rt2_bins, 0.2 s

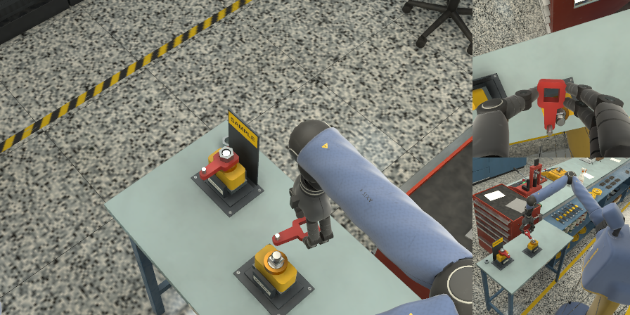R 746 -302 196, 2 -1 -100, -70 -72 -1, 45, tips 0 -34 176, 15 33 178, -15 34 178. Camera 50 -434 1496, 51 23 -83, 40 -91 0

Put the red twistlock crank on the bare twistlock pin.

0 97 143 133 128 128 165 205 128 128 128 128 128 128 128 128 128
